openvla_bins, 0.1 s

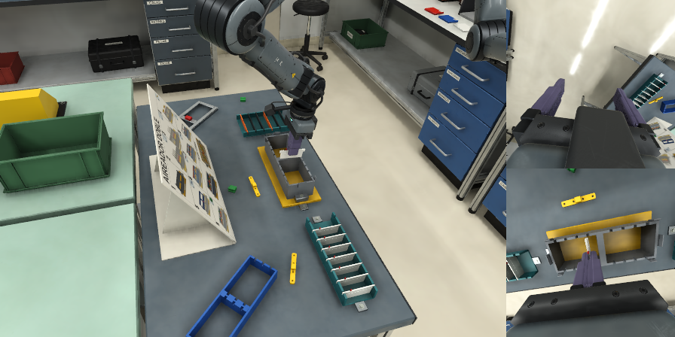R 115 -54 1052, -12 75 65, -25 -66 71, 2. L 583 -37 760, -1 74 67, -83 37 -42, 94. Base. Camera 1631, 1 -74 -67

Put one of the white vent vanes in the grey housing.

128 128 128 128 128 128 0 128 128 128 128 128 128 255 128 128 128
